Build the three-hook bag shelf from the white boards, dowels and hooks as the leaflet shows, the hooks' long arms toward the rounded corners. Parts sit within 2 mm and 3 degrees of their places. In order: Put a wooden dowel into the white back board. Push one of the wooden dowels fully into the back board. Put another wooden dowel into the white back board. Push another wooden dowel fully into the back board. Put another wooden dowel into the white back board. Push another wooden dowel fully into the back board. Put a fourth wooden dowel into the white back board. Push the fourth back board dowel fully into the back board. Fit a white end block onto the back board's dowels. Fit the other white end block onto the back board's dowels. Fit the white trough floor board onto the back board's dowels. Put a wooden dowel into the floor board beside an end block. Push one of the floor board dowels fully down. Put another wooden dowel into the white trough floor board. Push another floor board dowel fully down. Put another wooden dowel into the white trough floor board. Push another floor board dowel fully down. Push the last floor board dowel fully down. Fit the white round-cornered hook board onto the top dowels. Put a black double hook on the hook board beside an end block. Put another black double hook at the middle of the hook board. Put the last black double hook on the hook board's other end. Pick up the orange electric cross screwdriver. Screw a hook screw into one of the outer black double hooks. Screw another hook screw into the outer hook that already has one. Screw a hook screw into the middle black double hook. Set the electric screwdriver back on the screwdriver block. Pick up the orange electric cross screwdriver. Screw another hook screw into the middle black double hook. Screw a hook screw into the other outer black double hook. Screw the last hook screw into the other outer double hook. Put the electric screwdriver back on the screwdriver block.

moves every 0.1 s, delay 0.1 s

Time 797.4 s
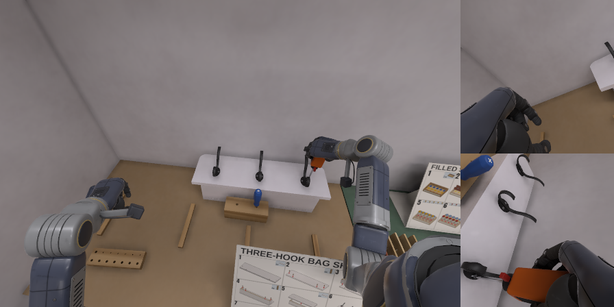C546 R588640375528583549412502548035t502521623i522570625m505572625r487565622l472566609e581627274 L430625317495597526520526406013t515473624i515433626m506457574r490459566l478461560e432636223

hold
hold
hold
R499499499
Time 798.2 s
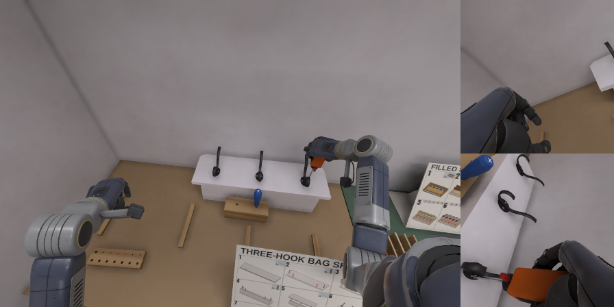C546 R588640376528583549412502548035t502521623i522570625m505572625r487565622l472566609e581627274 L430625317495597526520526406013t515473624i515433626m506457574r490459566l478461560e432636223

hold
R499499499
hold
hold
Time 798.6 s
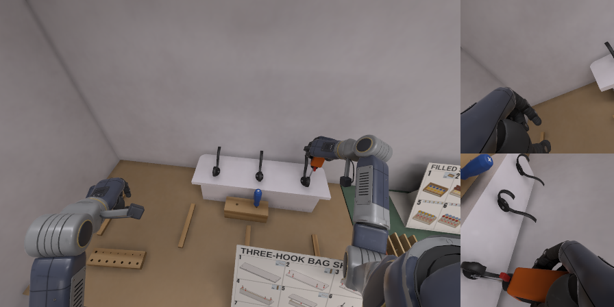C546 R588640376528583549412502548035t502521623i522570625m505572625r487564621l472567609e581627274 L430625317495597526520526406013t515473624i515433626m506457574r490459566l478461560e432636223

R499499499r500498500l500499500
R499499500
hold
Rt512537489i498478492r500502501
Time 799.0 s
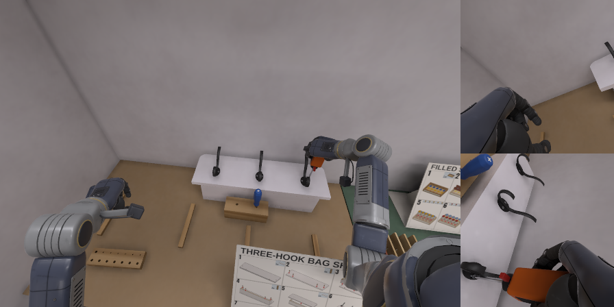C546 R588640376528583549412502548035t502521623i522570625m505572625r487564621l472567609e581627274 L430625317495597526520526406013t515473624i515433626m506457574r490459566l478461560e432636223

hold
hold
hold
R500499499
R499499500
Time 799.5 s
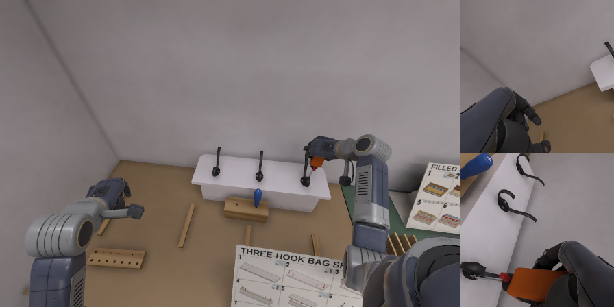C546 R588640376529583549412502548035t502521623i521570625m505572625r487565622l472566609e581627274 L430625317495597526520526406013t515473624i515433626m506457574r490459566l478461560e432636223

hold
hold
hold
R500502499
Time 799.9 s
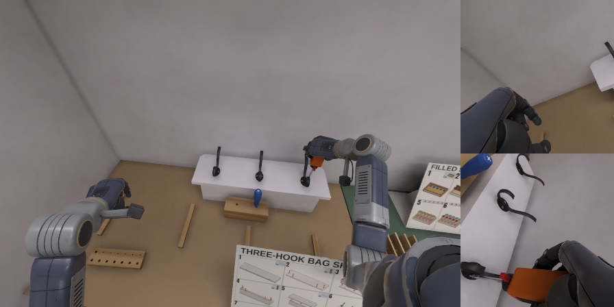C546 R588640377529583549412502548035t502521623i521569625m505572625r487566622l472566609e581626274 L430625317495597526520526406013t515473624i515433626m506457574r490459566l478461560e432636223

R500505499
Rt514537489i499478493r500500499l500501500
hold
R500504499
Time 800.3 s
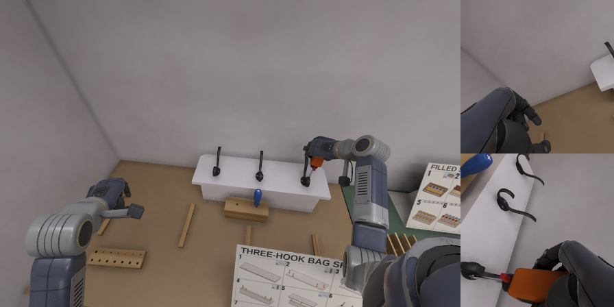C546 R588641377529582549412502548035t501521623i522569625m505572625r487566622l472567609e581627275 L430625317495597526520526406013t515473624i515433626m506457574r490459566l478461560e432636223

Rr501496499
hold
hold
Rt515537489r500499500l500499500
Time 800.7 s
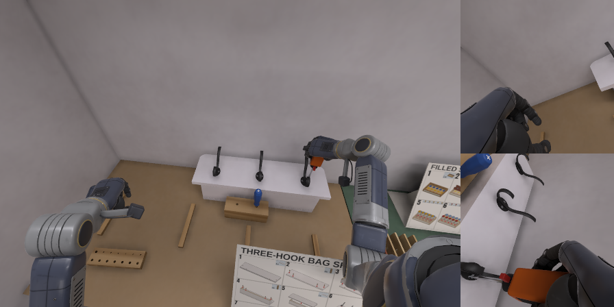C546 R588641377528582549412502548035t501521623i522569625m505572624r488564621l472567609e581627275 L430625317495597526520526406013t515473624i515433626m506457574r490459566l478461560e432636223

hold
hold
Rt516537489r500501500
hold
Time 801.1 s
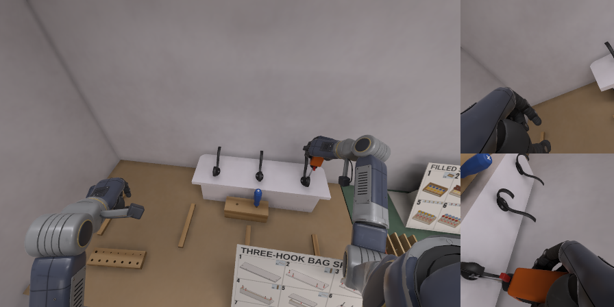C546 R588641377528582549412502548035t501520623i522569625m505572624r488565621l472566609e581627275 L430625317495597526520526406013t515473624i515433626m506457574r490459566l478461560e432636223

hold
Rm499486495r500498500l500501500
hold
hold
